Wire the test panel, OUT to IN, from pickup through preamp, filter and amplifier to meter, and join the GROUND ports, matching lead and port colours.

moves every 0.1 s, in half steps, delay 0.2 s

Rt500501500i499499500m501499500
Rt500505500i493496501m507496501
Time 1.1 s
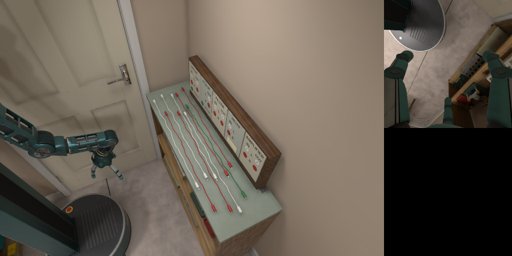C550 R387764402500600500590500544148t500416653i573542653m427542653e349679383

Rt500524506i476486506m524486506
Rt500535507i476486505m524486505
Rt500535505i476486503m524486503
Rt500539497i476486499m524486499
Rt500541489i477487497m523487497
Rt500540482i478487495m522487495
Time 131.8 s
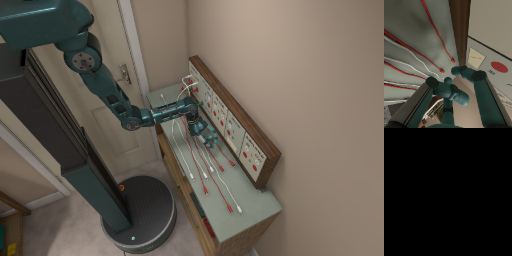C550 R525734412559565451550424459024t500529606i514508652m486508652e436679416

R534532419500538500500
R519536450500522500500
R510534478500510500500
R502522495
hold
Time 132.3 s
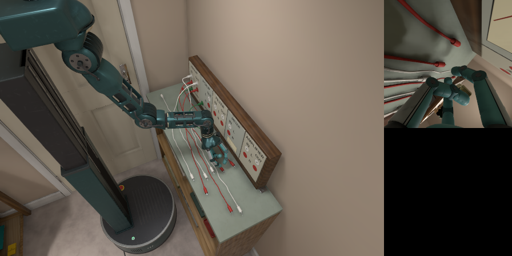C550 R532741394542564436537423447024t500529606i514508652m486508652e450674415

hold
hold
hold
R499516503500498500500
R499530503502496499500
R499536503
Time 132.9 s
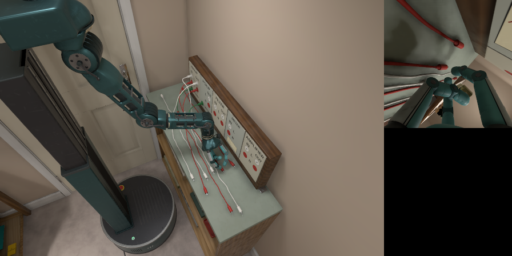C550 R532743394542564436536423447024t500529606i514508652m486508652e451674414

R500532500
R500526500
R500518500
Ri499500501m502499500
R497516499502498504500i499499502m503498501
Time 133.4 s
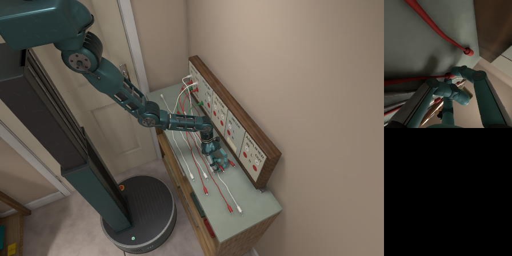C550 R533749394544564437536423447025t500529606i514508652m485509652e454672415

Rm504497500
R497518499i499499502m506497500
Rm506496499
Ri500500501m507496497
hold
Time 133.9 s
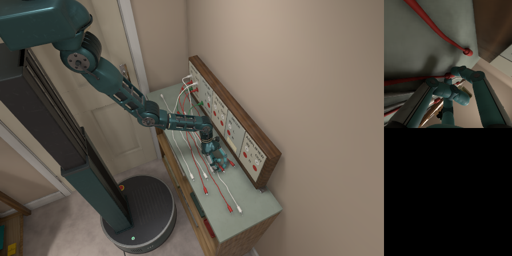C550 R533749394545563437536423448024t500529606i513508653m485508654e454672415

Ri488493493m512493494
Ri483490489m518490489
hold
hold
hold
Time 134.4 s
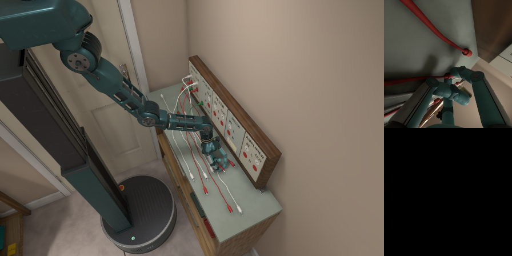C550 R533749394545563437536422448022t500529606i512507652m487508653e454672415

hold
hold
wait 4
Ri502501500m499501500
Rt500500499i504502500m498501500
Ri505503500m498501500
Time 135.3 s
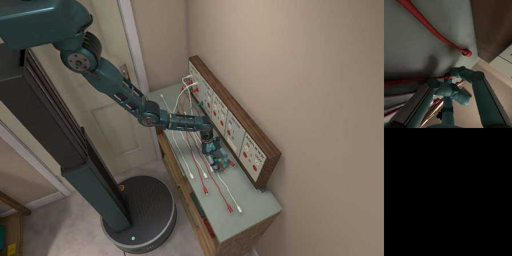C550 R533749394545563437536423448021t500529606i511507652m487508652e454672415

R490518498502502505500i505503501m498501501
Ri503501501m500500501
Rt500500501i498499500m501499502
Ri497498500m503498503
Rm504497502
